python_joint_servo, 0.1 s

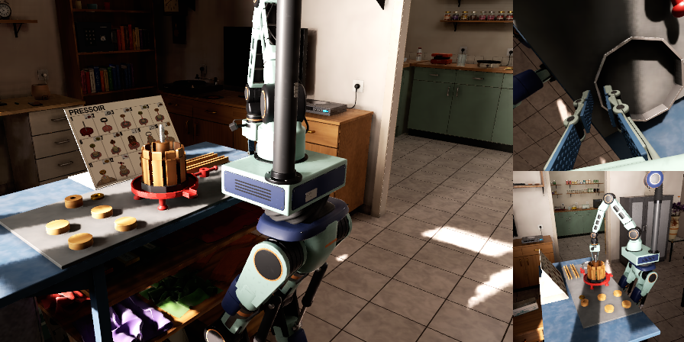R joints 41 32 3 128 -4 20 -107, 321 -232 847, 0 0 -100, 95 -31 0, 22. Torso joints 382. Base. Camera -650 911 1363, 61 -72 -33, -76 -65 1
arm.servo_j([0.718, 0.559, 0.050, 2.232, -0.075, 0.350, -1.864])
arm.gripper.move(0.022)
torso.move(0.382)
base.move(0.000, 0.000, 0.000)

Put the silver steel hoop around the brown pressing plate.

arm.servo_j([0.716, 0.584, 0.047, 2.232, -0.080, 0.322, -1.860])
